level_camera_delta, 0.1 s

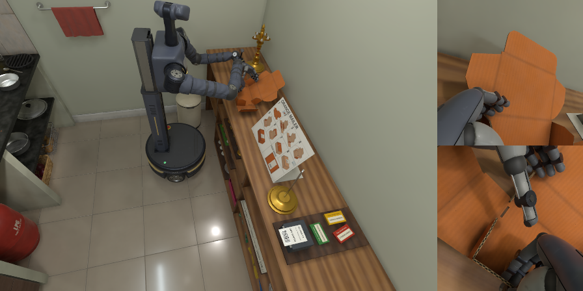R 202 1151 1396, -43 90 -6, 89 44 13, 0, tips 15 37 123, 20 52 124, 4 53 122, -12 51 120, -28 52 109. L 317 1092 1457, 5 36 -93, -98 -16 -12, 96, tips 15 11 123, 21 -105 124, 4 -105 125, -13 -106 122, -28 -102 103. Base. Camera 1186, 6 80 60, 100 -7 0

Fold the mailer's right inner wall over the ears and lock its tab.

R501504498499501503500t502527488i500481490m501494497r501499500l500500500 L492504500499500500500t500501500i500500500m500501501r500501500l499499499 B500500500
